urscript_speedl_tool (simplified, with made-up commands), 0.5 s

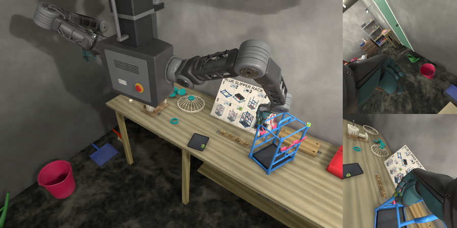R 446 785 889, -1 100 -1, 0 1 100, 10, tips 15 35 124, 24 60 125, 6 60 124, -10 43 55. L -544 625 1367, -1 100 0, 77 1 63, 26, tips 15 -26 124, 24 -68 126, 6 -67 125, -10 -40 66. Base. Camera 1078, -2 63 78, 100 3 0

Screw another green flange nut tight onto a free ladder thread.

right: speedl(in_tool([0.001, 0.000, 0.000, -0.02, 0.00, 2.07]), a=5)
right: rq_move(255)
right: set_thumb([0.000, 0.000, 0.000])
right: set_index([-0.002, -0.002, -0.002])
right: set_middle([0.000, 0.000, 0.000])
right: set_ring([0.000, 0.000, 0.000])
left: speedl(in_tool([0.000, 0.000, 0.000, 0.00, 0.00, 0.00]), a=5)
left: rq_move(184)
left: set_thumb([0.000, 0.000, 0.000])
left: set_index([0.000, 0.000, 0.000])
left: set_middle([0.000, 0.000, 0.000])
left: set_ring([0.000, 0.000, 0.000])
set_base([0.000, 0.000, 0.000])
